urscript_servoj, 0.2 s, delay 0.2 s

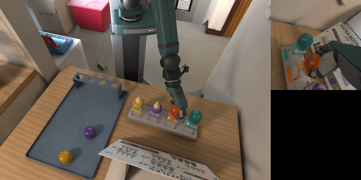R joints -11 41 102 -1 1, 655 133 154, 1 1 -100, 98 18 1, 49, tips 15 14 124, 21 78 126, 4 77 125. Torso joints 708. Base. Camera 1000 -118 812, -59 10 -80, 14 99 2
servoj([-0.1947, 0.7167, 1.7846, -0.0168, 0.0209])
rq_move(125)
set_thumb([0.015, 0.014, 0.124])
set_index([0.021, 0.078, 0.126])
set_middle([0.004, 0.077, 0.125])
set_torso([0.708])
set_base([0.000, 0.000, 0.0000])

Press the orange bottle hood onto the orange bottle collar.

servoj([-0.1939, 0.7438, 1.7741, -0.0307, 0.0206])
rq_move(166)
set_thumb([0.017, 0.044, 0.117])
set_index([0.020, 0.058, 0.121])
set_middle([0.004, 0.066, 0.122])
set_base([0.000, 0.000, -0.0001])
